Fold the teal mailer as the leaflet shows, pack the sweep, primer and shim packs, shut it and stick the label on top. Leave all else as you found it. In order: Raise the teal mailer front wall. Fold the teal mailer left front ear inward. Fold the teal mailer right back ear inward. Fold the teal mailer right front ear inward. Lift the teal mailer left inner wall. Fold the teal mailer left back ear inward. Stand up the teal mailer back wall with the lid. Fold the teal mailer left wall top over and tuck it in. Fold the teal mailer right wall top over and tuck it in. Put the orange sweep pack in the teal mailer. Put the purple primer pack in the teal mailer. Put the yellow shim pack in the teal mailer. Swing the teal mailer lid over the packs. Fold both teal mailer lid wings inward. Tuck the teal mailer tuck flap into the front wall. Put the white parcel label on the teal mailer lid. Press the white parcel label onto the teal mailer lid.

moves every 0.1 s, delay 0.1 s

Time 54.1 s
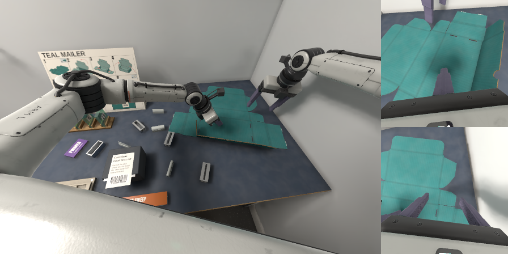C552 R585612366496597526598509483100e600532277 L536624350554582519531501405000e432549313 E512552

R501525502
R501525503
R500525503
R499518502
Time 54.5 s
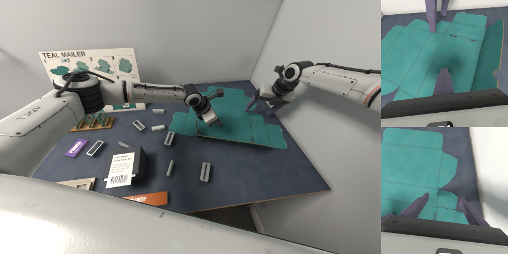C552 R585622366496597525598509483100e598538278 L536624351555581519531501405000e432550313 E512552

R500509501
R499503502
R496503502
R493503503
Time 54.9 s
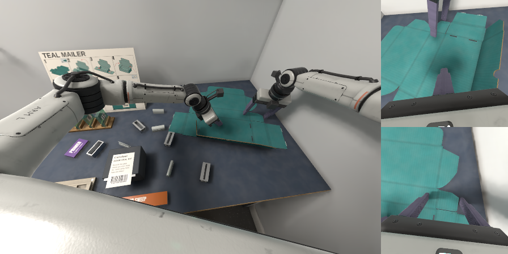C552 R585625367496597526598508483101e598539279 L536624351555581519531502405000e432550313 E512552

R491503503
R492502503
hold
R493499503
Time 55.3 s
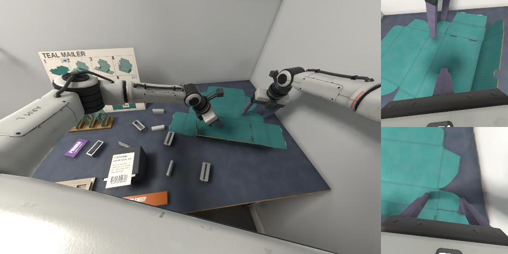C552 R583625367498597525598507483102e597538279 L536624351555581519531502405000e431549313 E512552

R492494503
R491488503
R490485503
R487483504
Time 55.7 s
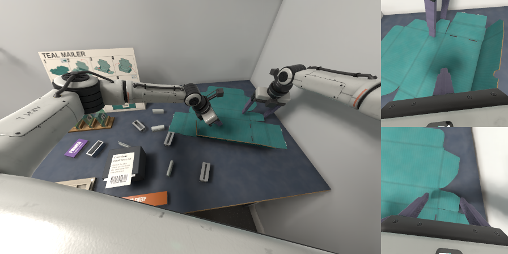C552 R583621367498597525598507483102e597536279 L536624351555581519531502405000e431549313 E512552

R483482504
R480483505
R478486505e494489503
R485491504500499503500
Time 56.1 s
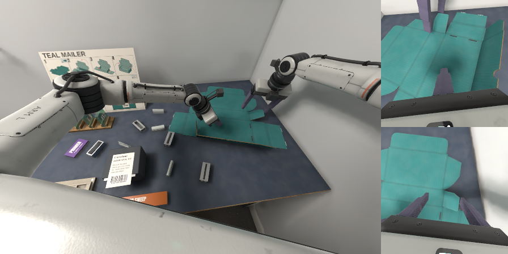C552 R578612368498597525598506482101e596531280 L536624351555581519531502405000e431550313 E512552

R502496501
R516506499
R522517498
R517524499
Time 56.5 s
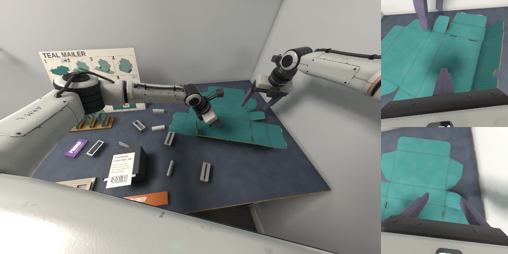C552 R580612367496597525598509483100e599533278 L536624351555581519531501405000e432550313 E512552

R507526500
R498519502
R490506504
R486495504
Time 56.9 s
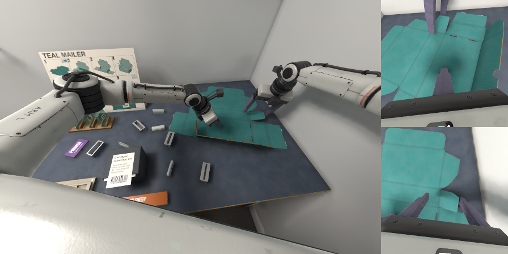C552 R582620367495597525598509483101e598537279 L536625351555581519531501405000e432550313 E512552

R482489504
R480488504e493489504 Le504507499
R480489505
R479493505
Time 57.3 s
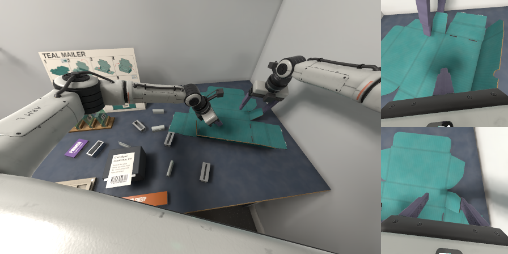C552 R575615368496597526598509483101e595532281 L536624351555581519531501405000e432549313 E512552

R476498506
R474504506
R473510506
R476515506
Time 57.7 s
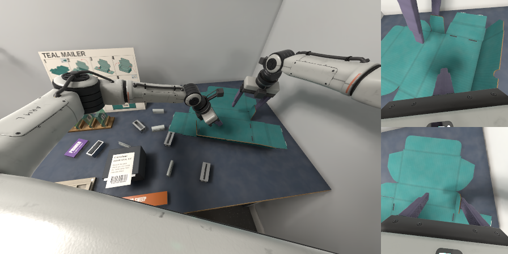C552 R564614370496597525598509483101e588533284 L536624351555581519531501405000e432549313 E512552

R482518505
R489517504
R494513503
R497509502
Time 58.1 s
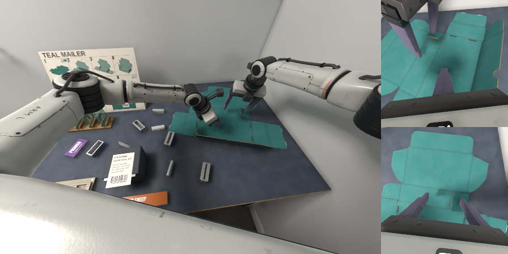C552 R557620371496597525598509483101e583537286 L536624351555581519531501405000e432549313 E512552

R499506502
R501495502e501492500
R503477501
R505462501
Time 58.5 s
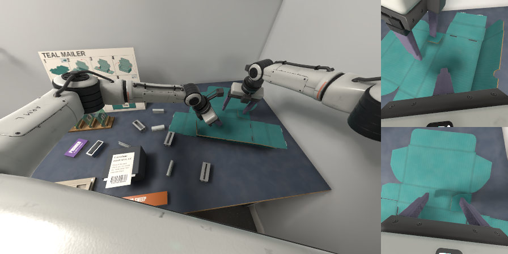C552 R557618371496597526598509483101e584533286 L536623351555581519531501405000e431549313 E512552

R507458500
R506468500
R503487501
R501500502
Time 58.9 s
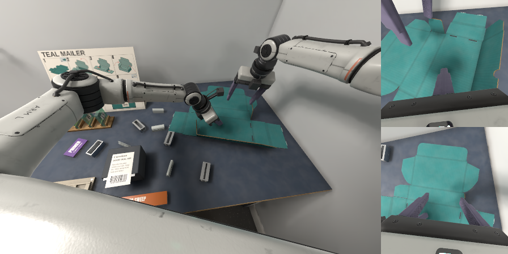C552 R559601371495596526598509483100e587526284 L536623351555581519531502405000e431549313 E512552

hold
hold
hold
hold
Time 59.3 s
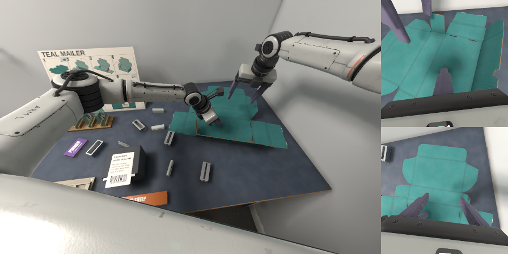C552 R559602371495597526598509483100e587526284 L536623351555581519531501405000e431549313 E512552

R501503502
hold
R501503502
hold
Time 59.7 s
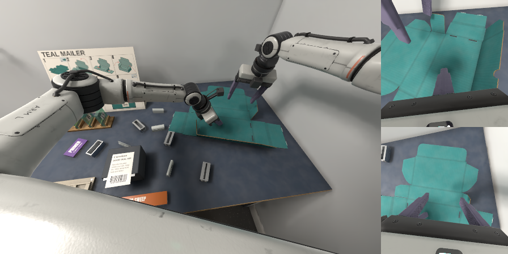C552 R559602371495597526598509483100e587526284 L536623351555581519531501405000e431549313 E512552

hold
R505503482497500497460 L494525496
R510505462494501493460e522482487
R513505454493501492460e522479486 L494525497
R512505451492501492500e519482486
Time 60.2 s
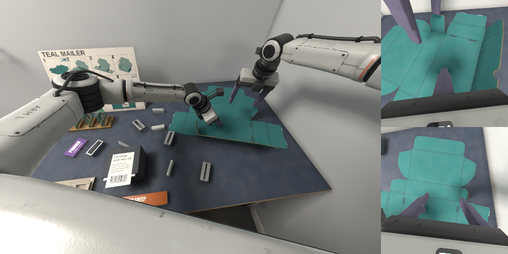C552 R562604360502598521598501482090e594521280 L536624351555581519531501405000e432549313 E512552

R513506449492501491460e517485486
R513505449491501491460e514486487
R513504450491501492460e512487488
R513504450491501492460e510489489
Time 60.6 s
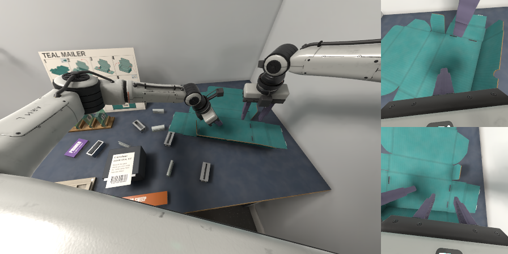C552 R567605337516598510597486482057e601515274 L536624351555581519531501405000e432550313 E512552

R514505449491501491460e509489489
R513504450491501491476
R512503454492501492500
R512506461493501493500
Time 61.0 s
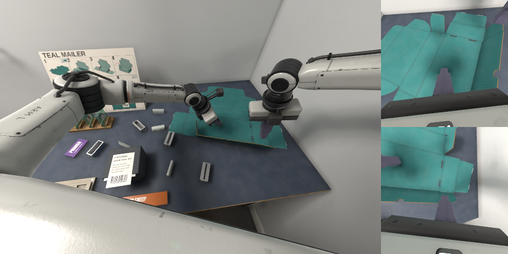C552 R573606314528596500594472483000e605511269 L536624351555581519531501405000e432549313 E512552

R512517477495500496500
R513528493
R513534500e507525502
R514532503e507525501
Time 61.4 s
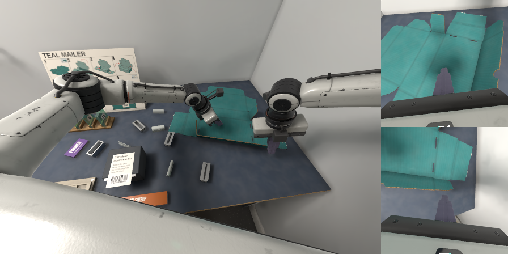C552 R578614306533594495593466485000e608517269 L536624351555581519531501405000e432549313 E512552

R514523514
R512513526
R510503528498495500500
R509495524496490500500
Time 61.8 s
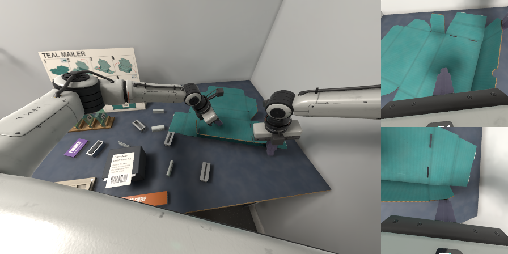C552 R583622312533594494593466486000e607522271 L536624351555581519531501405000e432549313 E512552

R505494519496489501500
R500495517497489501500
R498495515497490501500
R498495515496490501500
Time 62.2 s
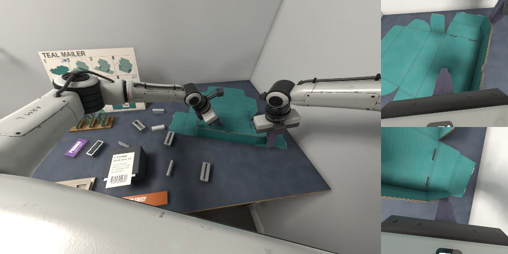C552 R585619320533594494594467504000e605522273 L536624351555581519531501405000e432549313 E512552

R496496514496490500500
R493497513497490500500
R492497512497490501500
R492498512496490501500e489497507
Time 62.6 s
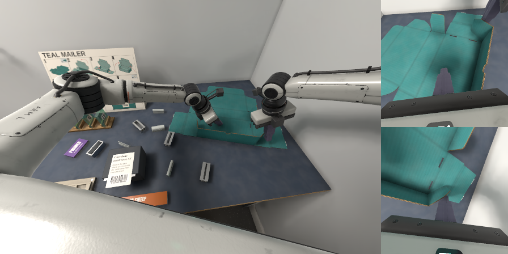C552 R583617325534594494593468520000e601522276 L536624351555581519531501405000e432549313 E512552

R490499511496490501500
R488499509497491501500
R488500507497491500500
R488501507496490500500
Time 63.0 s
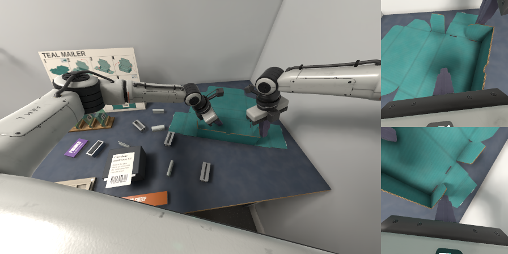C552 R578615328533594494589471535000e596522279 L536624351555581519531501405000e432549313 E512552

R488502505496491501500
R488503502497491501500
R488503502497491501500
R487504501496491501500
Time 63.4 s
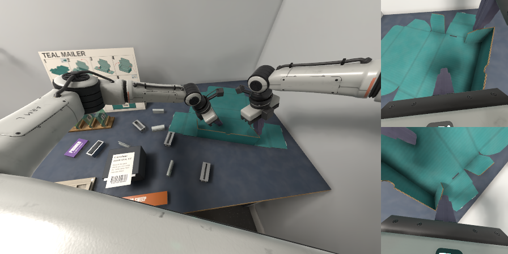C552 R572615330534594495583473549000e593523281 L536624351555581519531501405000e432549313 E512552

R485505498495488501500
R483507495495486501500
R484508492495486501500
R487507492495487501500
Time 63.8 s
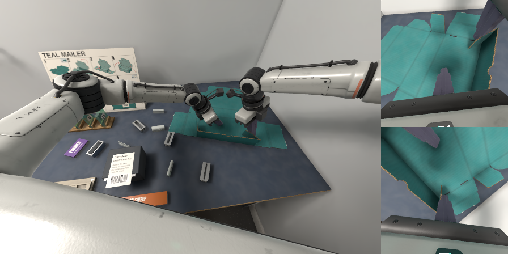C552 R565617327534594495572478566000e590524282 L536624351555581519531501405000e432549313 E512552

R491499498495489501500e495497502
R494490505496490501500e494493502
R496486508496491501500e495492501
R496486508496491501500
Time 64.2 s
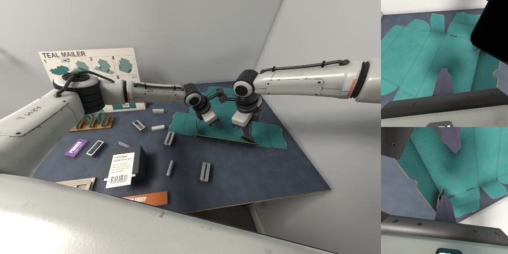C552 R561615327534594494560483579000e588522283 L536624351555581519531501405000e432549313 E512552

R495484508496490501500
R494481507496490500500
R494480506496490500500
R494482506496490501500
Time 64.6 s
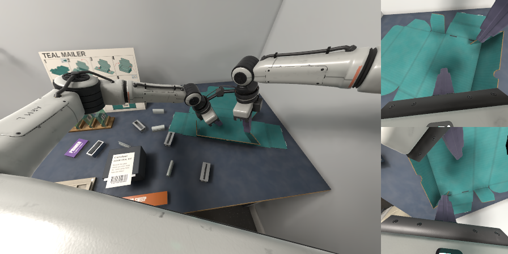C552 R559606329534594494547489588000e586519283 L536624351555581519531501405000e432549313 E512552

R497490505
R500499503499498500500
R501502502
hold
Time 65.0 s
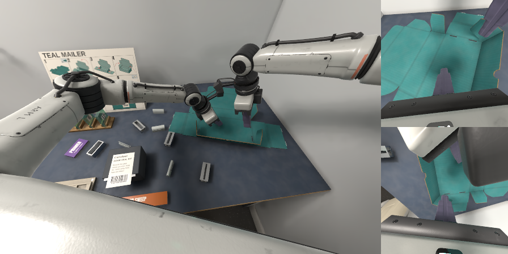C552 R557602330534594494540491591000e585518283 L536624351555581519531501405000e432549313 E512552

hold
L495519498
L496512499
L498506500
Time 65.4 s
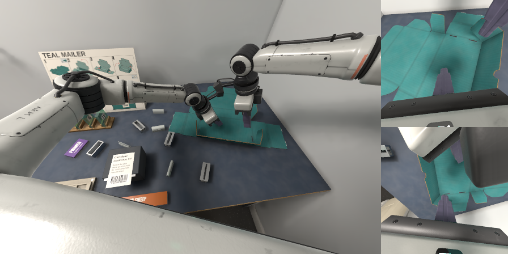C552 R557602330534594494540491591000e585518283 L536624350554582518531501405000e432549313 E512552

L498499501498499503500
L496494502495493502500
R499501501501500501500 L496490502492487500540
R492502506504502507500 L495489501491485500540
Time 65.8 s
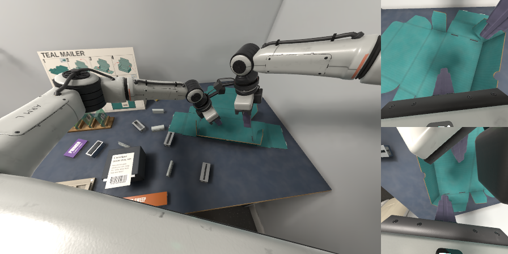C552 R557602330533594494540492591000e585517282 L535622350551584517538496408000e433547313 E512552

R485504511506504513500 L494490501491485500540
R483506513507505516500e517505493 L494490501491486500540
R483505513508505516500e517505493 L494490502491486500540
R482505513508504516500e517505492 L494490502491485500538
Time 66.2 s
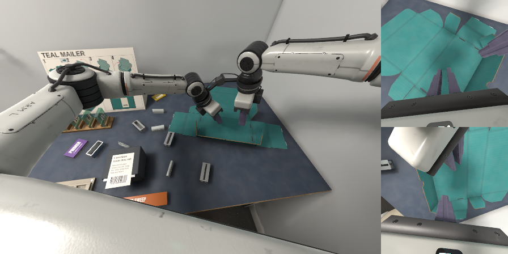C552 R551604335515599502547492588000e592519280 L532618351547587516558484420039e432544313 E512552

R481504513508504516500e517508492 L494490501491485500500
R482504513508505516500 L494490501491485500500
R483503513508505516500 L494490501490485500500
R483503514508504517500 L493491502490485500500e501492501
